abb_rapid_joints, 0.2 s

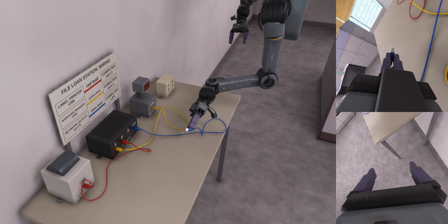R joints 33 92 -60 132 -48 17 -121, 269 -266 1007, -5 62 -79, 92 -27 -27, 94. L joints -10 -9 21 97 63 -16 -57, 287 577 869, 6 92 -38, 47 -36 -81, 12. Torso joints 510. Base. Camera -46 1593 1708, 34 -74 -58, -91 -41 0
T_ROB_R: MoveAbsJ [33.5,92.3,-59.9,132.3,-48.2,16.6,-121.2], vmax, fine, tool0;
T_ROB_R: g_MoveTo 94.0;
T_ROB_L: MoveAbsJ [-10.1,-8.7,21.0,96.8,63.4,-15.7,-57.3], vmax, fine, tool0;
T_ROB_L: g_MoveTo 11.9;
Set_torso [509.9];
Set_base [0.0,0.0,0.0];

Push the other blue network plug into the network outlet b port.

T_ROB_L: MoveAbsJ [-10.6,-8.4,19.6,96.3,63.6,-14.2,-59.4], vmax, fine, tool0;
T_ROB_L: g_MoveTo 0.0;
